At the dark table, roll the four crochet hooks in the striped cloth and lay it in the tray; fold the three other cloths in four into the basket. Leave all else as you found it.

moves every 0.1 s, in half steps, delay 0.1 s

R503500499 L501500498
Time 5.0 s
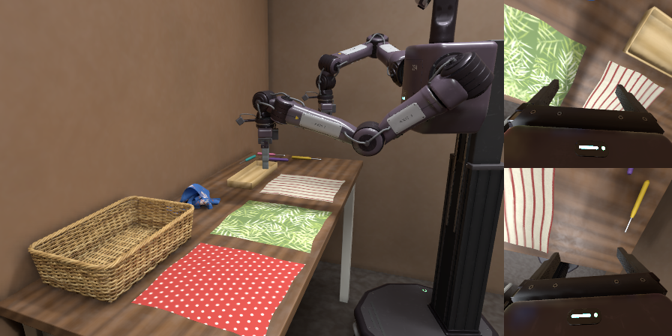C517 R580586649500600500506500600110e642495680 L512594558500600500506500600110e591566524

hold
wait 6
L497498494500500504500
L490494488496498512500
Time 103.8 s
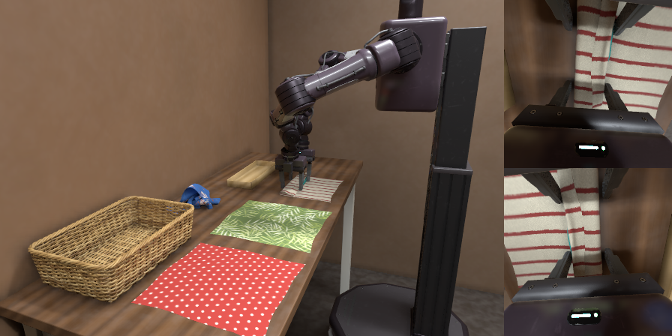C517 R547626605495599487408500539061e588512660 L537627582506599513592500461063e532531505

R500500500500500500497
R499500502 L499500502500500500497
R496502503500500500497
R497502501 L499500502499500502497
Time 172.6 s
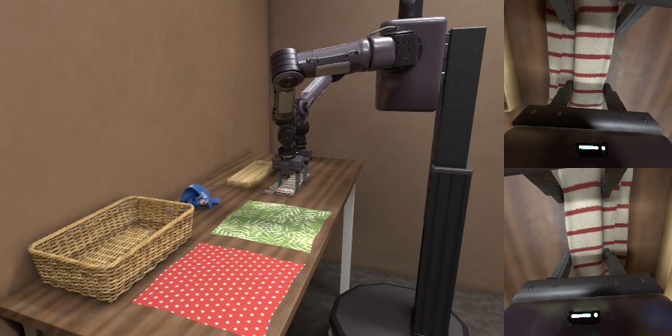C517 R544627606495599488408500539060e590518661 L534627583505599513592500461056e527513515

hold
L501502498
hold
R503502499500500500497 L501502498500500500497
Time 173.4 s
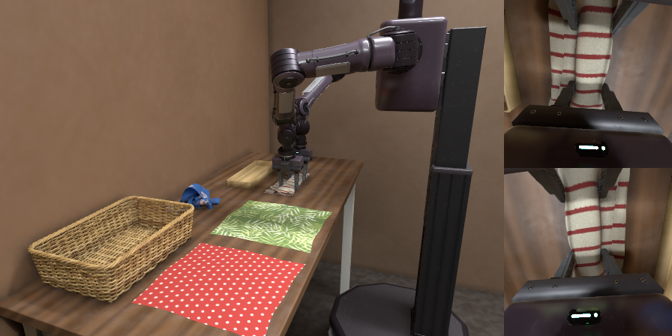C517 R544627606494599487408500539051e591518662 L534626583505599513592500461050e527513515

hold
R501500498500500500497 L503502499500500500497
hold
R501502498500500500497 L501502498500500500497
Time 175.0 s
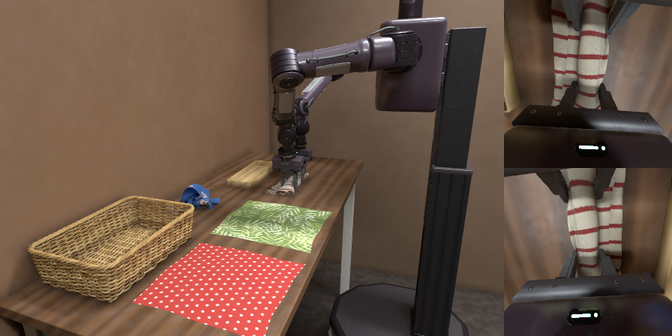C517 R544626606495599487408500539036e590517661 L535627583506599513592500461036e527513515

hold
hold
hold
L503502499
R503500499502500501503 L503502499500500500503
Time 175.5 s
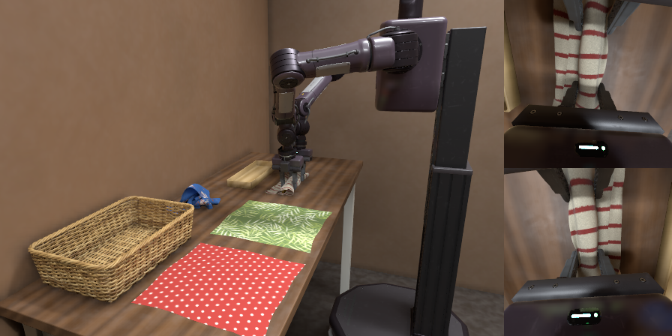C517 R545627606495599487408500539036e590517661 L534626583506599513592500461036e527513515

hold
hold
hold
hold
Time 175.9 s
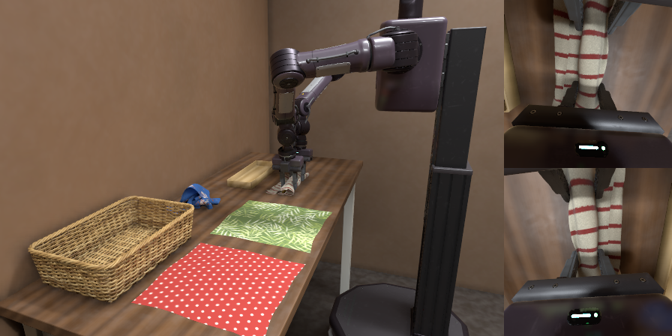C517 R545626606495599488408500539037e590517661 L535627583506599513592499461039e527513515

R501502498500500500497 L503500499501500503497
hold
L501502498500500500509
R502500501500500500509 L500502500
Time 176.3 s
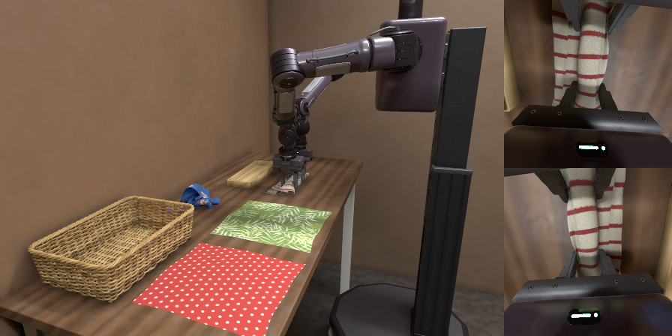C517 R545627606495599488408500539039e590517661 L535626583505599513592501461039e527513515

hold
hold
hold
hold
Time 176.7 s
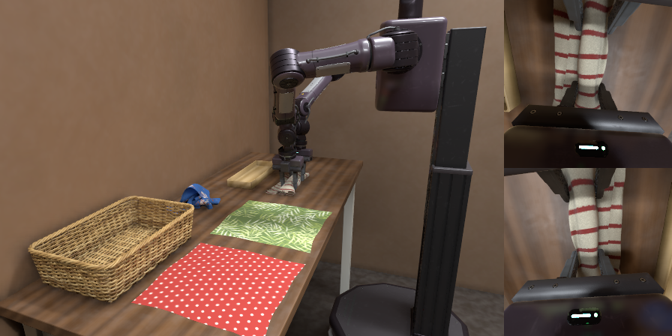C517 R545626606495599488408500539038e590517661 L535627583505599513592500461038e527513515

hold
R501502498500500500497 L503500499500500500497
R501502498500500500496 L503500499500500500509
R503502499499500502509
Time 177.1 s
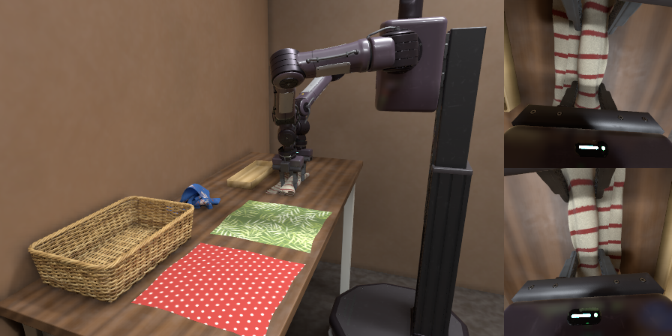C517 R545627606495599488408500539038e590517661 L535627583505599513592500461038e527513515

R503502499499500502497
L501502498500500500497
R500500500
R500500500500500500497
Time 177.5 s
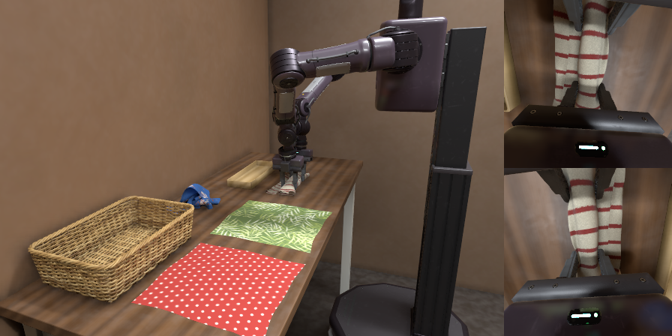C517 R545627606494599487408500539037e590518661 L535626583505599513592500461037e527513515

R500500500500500500497
R502502501500500500497 L502502501500500500509
L502502501500500500497
R503502499500500500497
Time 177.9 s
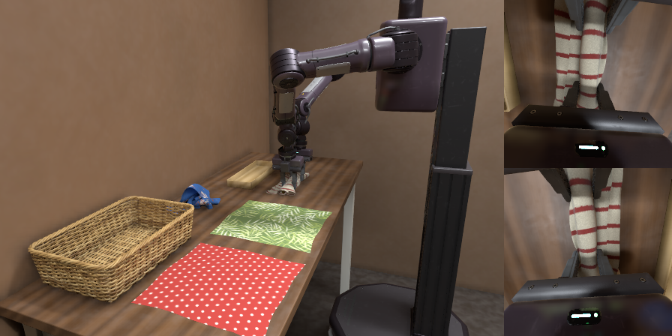C517 R545627606494599487408500539034e590517661 L535627583505599513592500461032e527513515

R501500498500500500497
L501500498500500500496
L501500498500500500497
R503502499500500500496 L503500499500500500497
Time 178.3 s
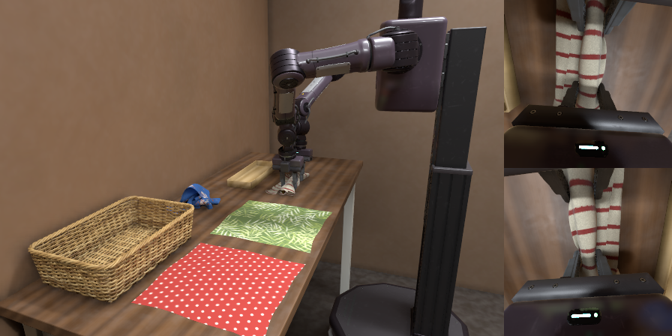C517 R545627606495599487408500539028e590517661 L535627583506599513592500461029e527513515

hold
R503502499500500500497
hold
L500502500500500500497
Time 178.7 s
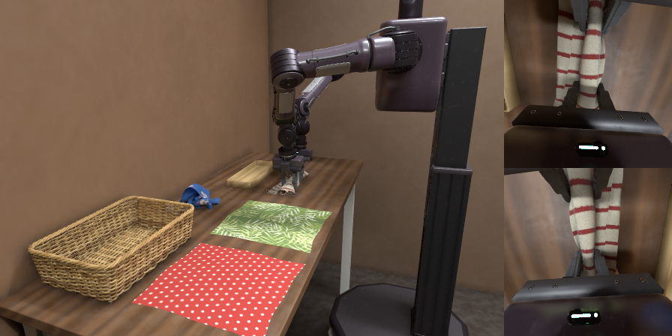C517 R545627606495599487408500539023e590517661 L535626583506599513592500461033e527513515

L500502500500500500497
R500500500500500500497
R500500500500500500496
L501500498500500500496
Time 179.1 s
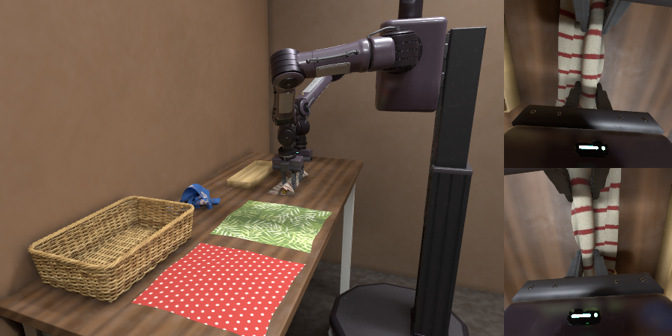C517 R545627606495599487408500539020e590518661 L535627583506599513592500461026e527513515

hold
hold
hold
hold
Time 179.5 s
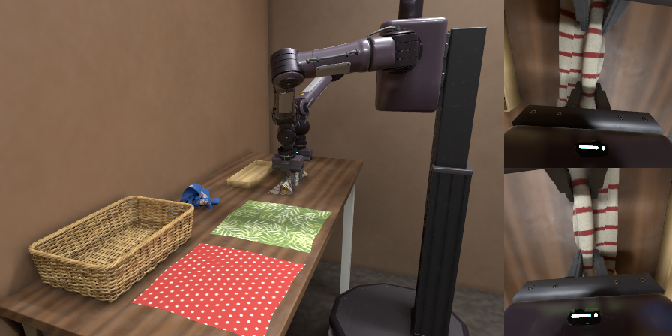C517 R545626606495599487408500539019e590517661 L535626583506599513592499461023e527513515

hold
hold
hold
hold
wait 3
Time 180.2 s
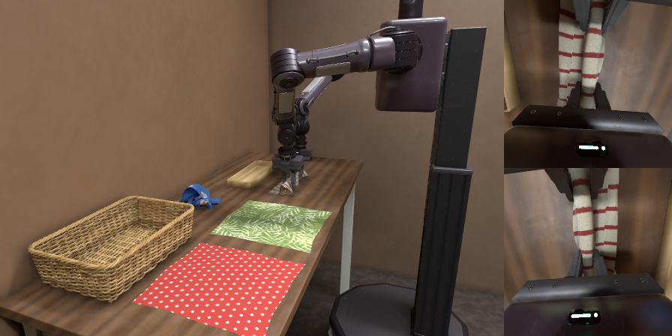C517 R545626606495599487408500539019e590517661 L535626583506599513592499462023e527513515

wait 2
R503500499 L502500501
R501498498 L502498501
R500492500 L500492500501502503497
R500488500 L500488500502500501496
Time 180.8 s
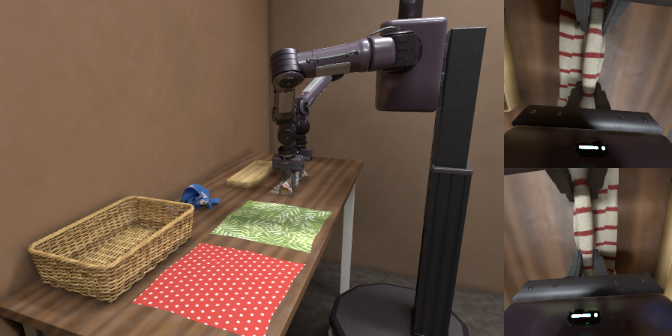C517 R545626606495599487408500539019e590517661 L535626583506599513592500461022e527513515

R500484500502500501497 L500484500500500500509
R499480502502500501496 L500482500e498482504
R497476501500500500509 L499476502500500500497
R497472501 L497470501
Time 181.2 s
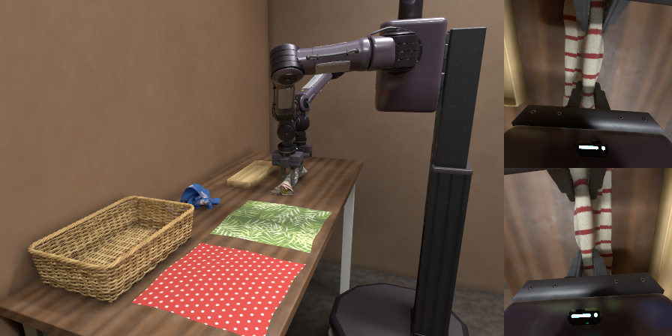C517 R544622606494599488408500539018e590515662 L534622583505599513592500461021e527510514

R497468501 L495466502
R497466501500500500497 L497468501
R496466503 L497466501500500500497
R497466501 L497466501
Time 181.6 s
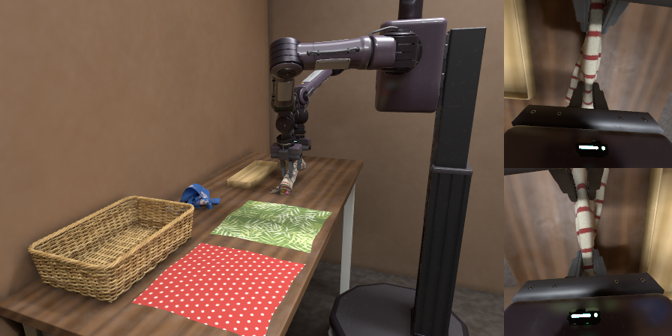C517 R543614607494599487408500539018e591512664 L533614584505599513592500461014e526506513

R497466501500500500509 L496468503500500500497
R497470501 L497472501
R497478501500500500509e498484499 L497478501500500500497
R498486499e498488499 L500486500
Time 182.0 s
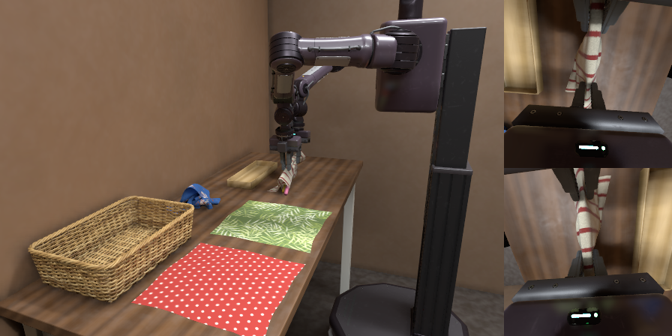C517 R542607607495599488408500539018e592508665 L532607584505599513592500461006e526502511

Re500494500 L502496501500500500503
R503500499
L501500498
hold
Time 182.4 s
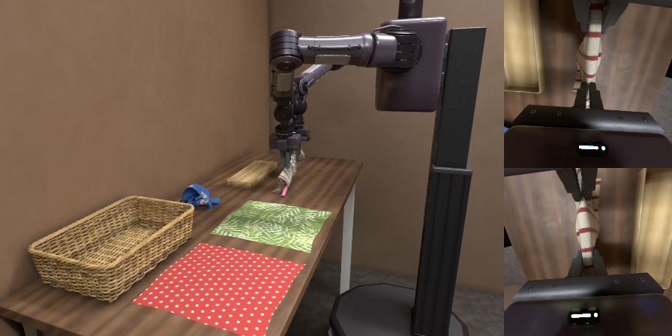C517 R542606607495599487408500539018e592506665 L532606584505599513592500461007e526500511

hold
L502502501
hold
hold
hold
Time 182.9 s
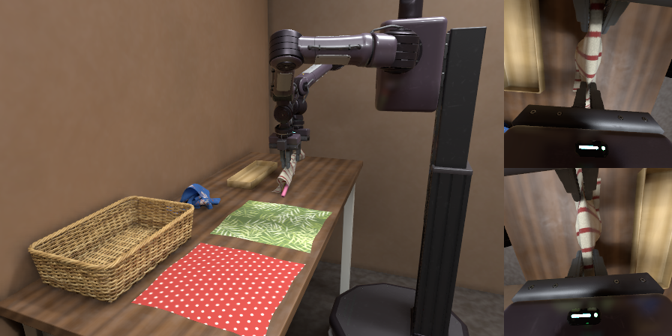C517 R542606607495599487408500539018e592506665 L532606584506599513592500461007e526500511

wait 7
R503504499 L503504499
R503508499 L503510499
R503516499 L503516499
R503522499 L501520498
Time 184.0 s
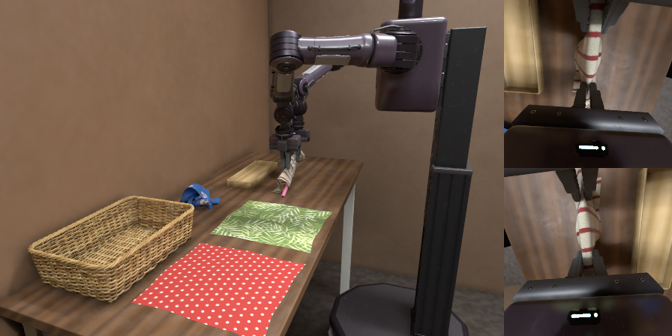C517 R542607607495599487408500539018e592507665 L532607584506599513592500461007e526501511

R503524499 L501524498
R500524500 L503526499
R500526500 L504526500
R503526499 L502524501
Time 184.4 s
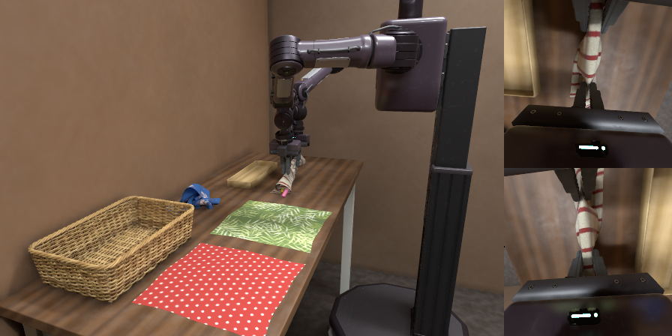C517 R542612607495599487408500539018e591510664 L532612584506599513592500461007e526504512

R503524499 L503524499
R503524499 L503524499
R503522499 L501522498
R503520499 L503522499
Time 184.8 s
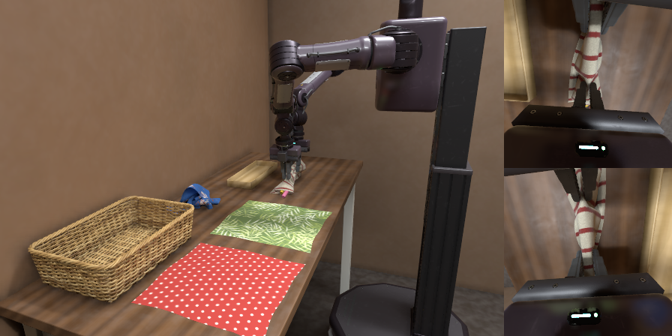C517 R542618607495599487408500539018e591513663 L532617584506599513592500461007e527507513

R503520499 L503520499
R503518499 L503518499
R503518499 L503518499
R503518499 L503518499
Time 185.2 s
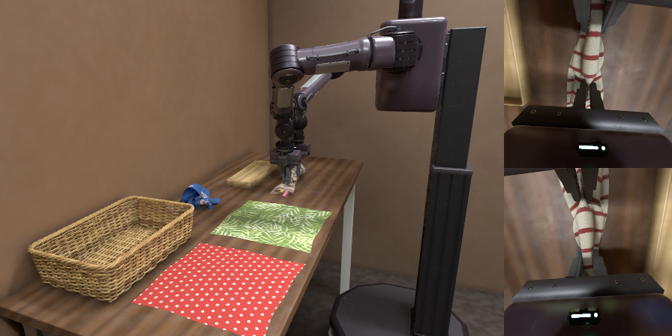C517 R542622607495599487408500539018e590515662 L532622584506599513592500461007e527510514

R503518499 L503518499
R503516499 L503518499e502506510
R501512498 L504518497
R500510500 L504520497
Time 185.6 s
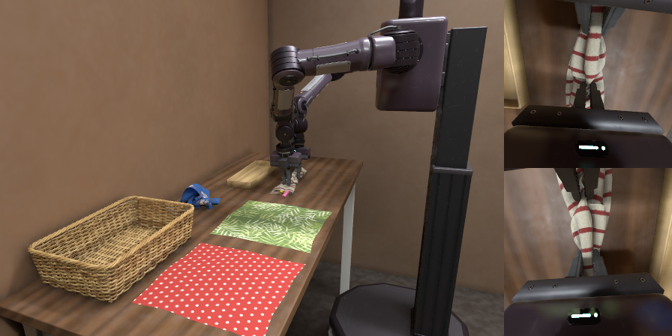C517 R543625607494599487408500539018e590517661 L533623584505599513592501461007e527511515

L504522497
hold
hold
hold
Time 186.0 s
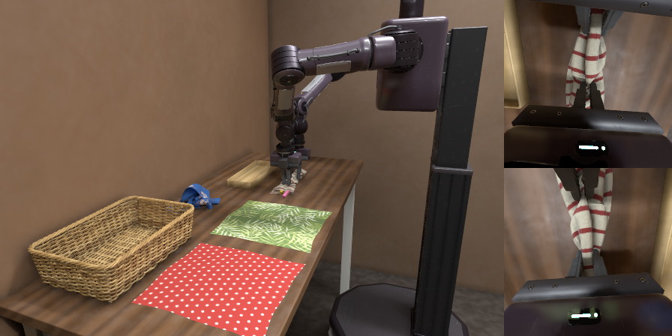C517 R543626607494599487408500539018e590518661 L532623584505599513592501461007e527511515

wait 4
L504518497
L504512497
L503504499
L503496499500500500506
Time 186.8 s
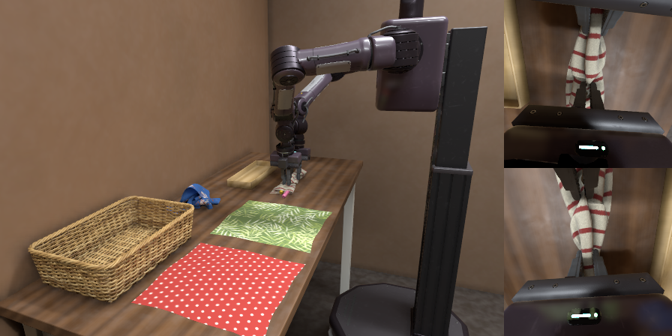C517 R543626607495599487408500539018e590518661 L532623584505599513592501461007e527511515

L501488498
L501482498500500500514
L503478499
L503476499501500498519
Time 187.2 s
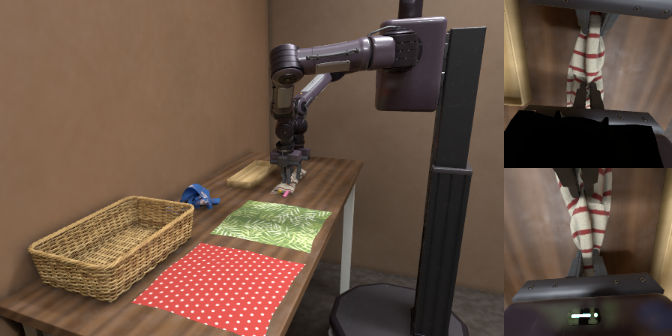C517 R542626607495599487408500539018e590518661 L532621584505599513592500461007e527509514

L503472499
L504468497500500500503
L500470491
L496476482e498478483
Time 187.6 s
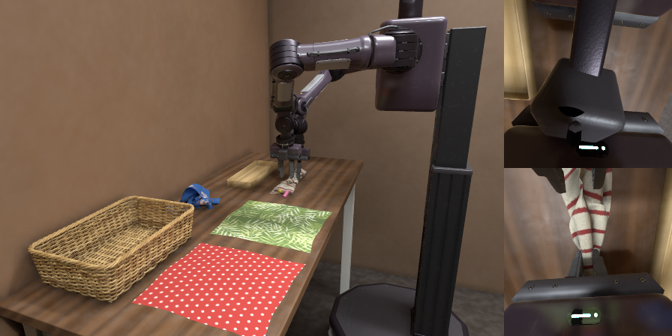C517 R542626607495599487408500539018e590518661 L533614584505599513592500461029e526506512

L491488466
L486498452
L483504446
L480506442
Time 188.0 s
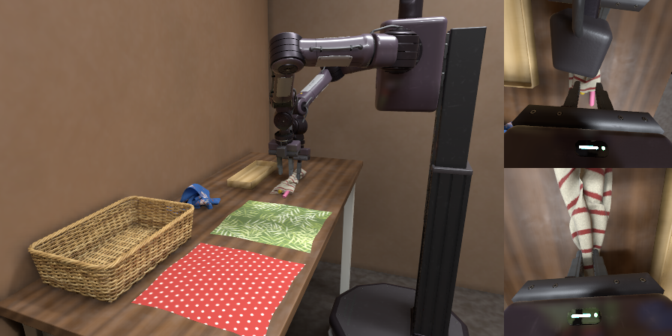C517 R542626607495599487408500539018e590518661 L531611577505599513592500461029e526503505

L482506443
L482506443
L483506446
L485506451e510508455
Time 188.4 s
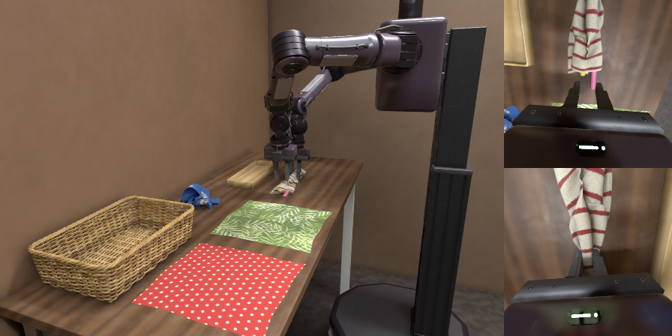C517 R542626607495599487408500539018e590518661 L526612565505599513592500461029e528502494

L488506462e509508466
L493504474e507504479
L498502487
hold
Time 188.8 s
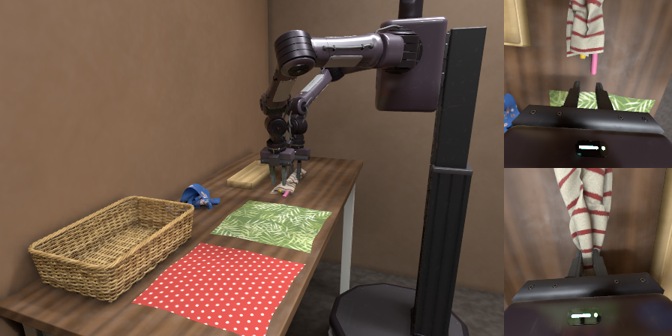C517 R542626607495599487408500539018e590518661 L523613556506599513592500461029e530503486

hold
L500502509
L501502519500500500495
L501502532
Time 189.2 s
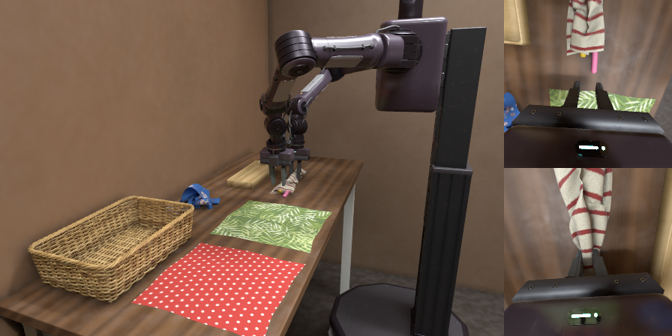C517 R542626607495599487408500539018e590518661 L523613556505599513592500461029e530503486

L500504543
L501504550
L499502554500500500495
L499502554
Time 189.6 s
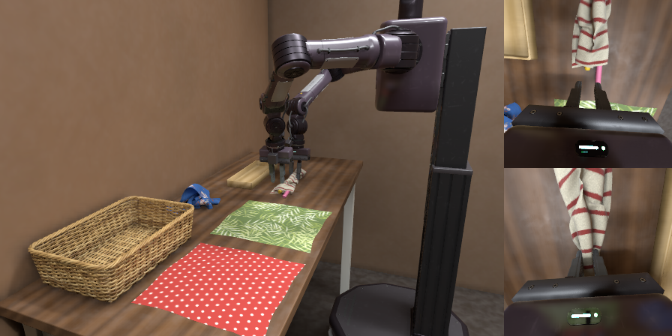C517 R542626607495599487408500539018e590518661 L522613565506599513592500461024e528505494

L499504554500500500495
L499506549
L498508546501500503495
L499512538e499508540
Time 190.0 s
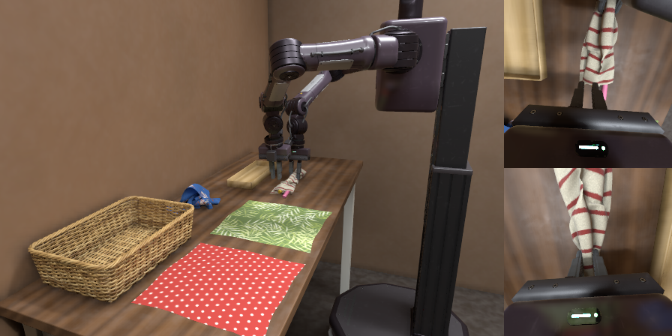C517 R542626607495599487408500539018e590518661 L522614577506599512592499461014e526507505

L500518527500500500497e500506538
L499524520e502514526
Re496496498 L497526514e503518524
L499526511
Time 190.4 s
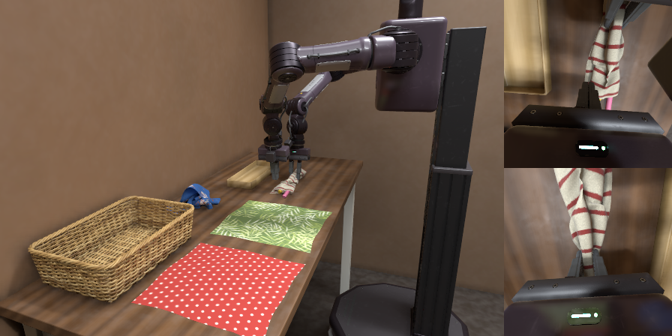C517 R542626607495599487408500539018e590518661 L521618584506599513592500461000e527509513

L501524507
L501520503
L499516502
L500516500
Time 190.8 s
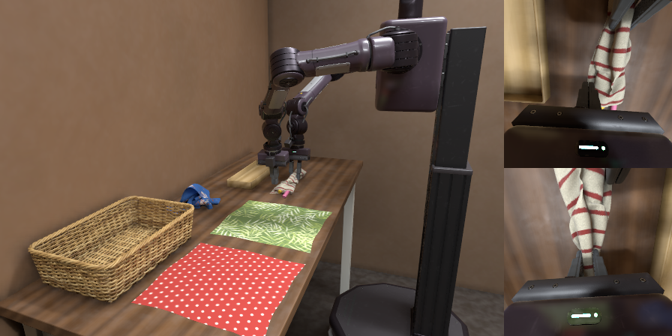C517 R542626607495599487408500539018e590517661 L521622586506599513592500461000e527512516

L503516499
L503516499
L500514500
L500510500
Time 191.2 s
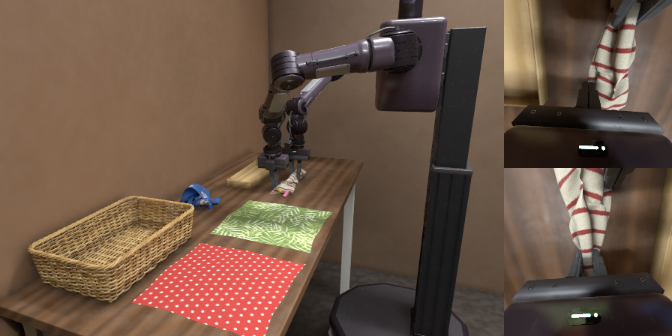C517 R542626607495599487408500539018e590517661 L521626586505599513592500461000e528514517

L503508499
hold
hold
R503500499 L500504500
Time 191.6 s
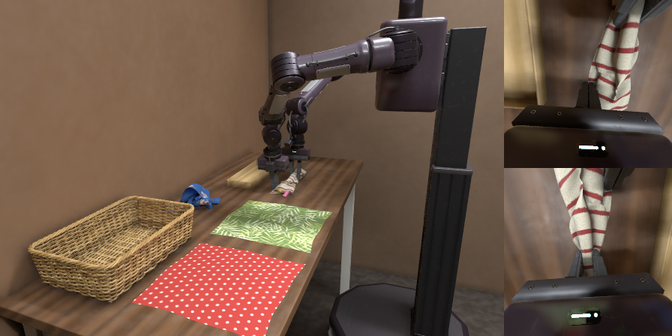C517 R542626607495599487408500539018e590517661 L521627586505599513592500461000e528515517

R504500497
R505498498 L497504501
R506496497 L495504502
R506494497 L495504502
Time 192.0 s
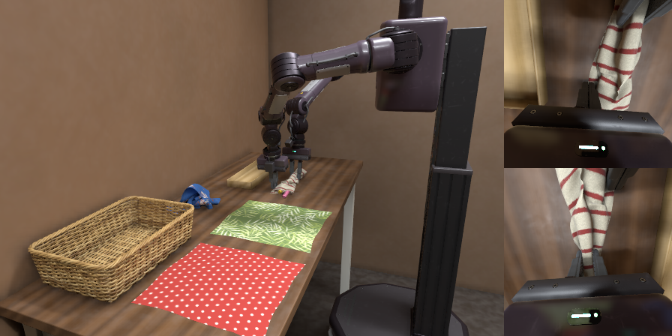C517 R543625607495599487408500539018e590517661 L520627586506599513592500461000e528515518

R509496496 L495504502
R511498497 L495504502
R511500497 L495504502
R509502496 L495504502
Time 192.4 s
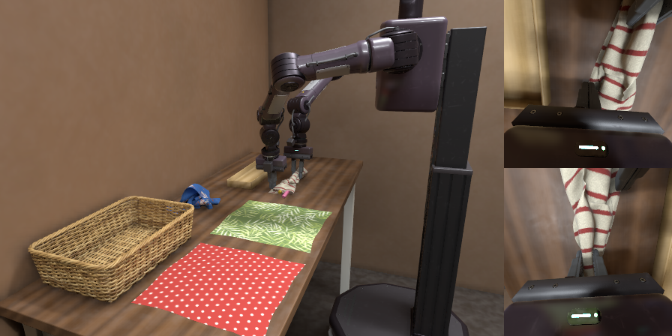C517 R545624606495599487408500539018e591517662 L519627587505599513592500461000e528515518

R509504496 L495504502
R511504497 L495504502
R511504497 L495504502
R510504494 L494504503
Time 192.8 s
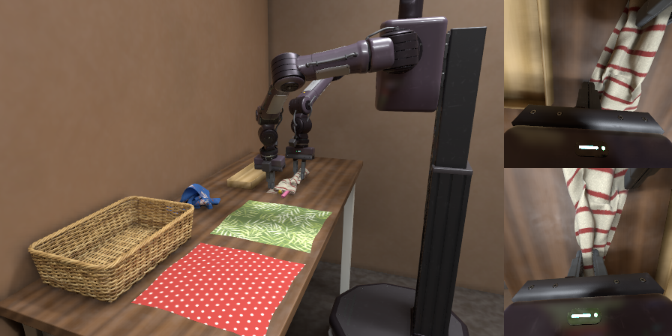C517 R547625605494599487408500539018e591517662 L517627587506599513592500461000e528515519

R510504494 L492504503
R512502495 L493504501
R511504497 L495504502
R511504497 L495504502
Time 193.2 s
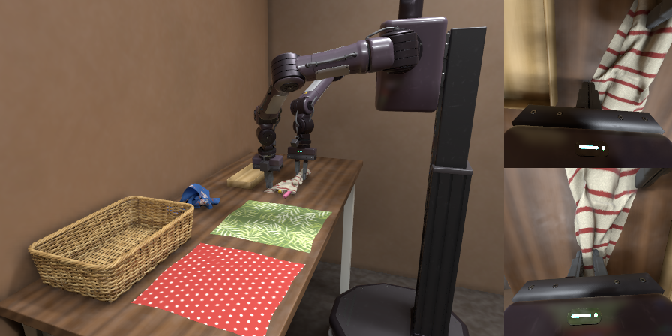C517 R549625604494599487408500539018e592518663 L516627588506599513592500461000e528516520

R511504497 L495504502
hold
R505502498 L498504499
hold
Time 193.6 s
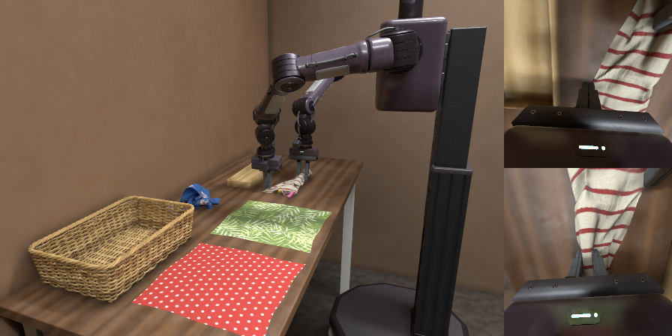C517 R550626604494599487408500539018e592518663 L515627589506599513592500461000e528516521

hold
hold
hold
hold
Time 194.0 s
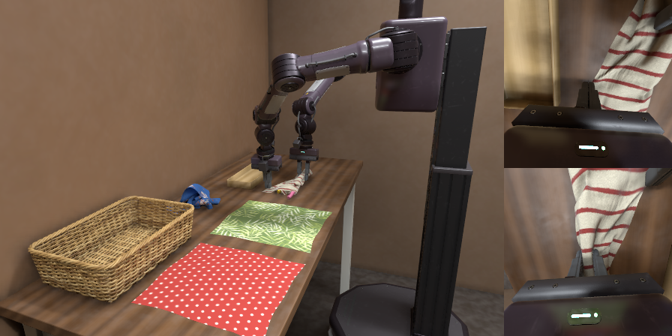C517 R550626604494599487408500539018e592518663 L515627589506599513592500461000e528516521

hold
hold
hold
hold
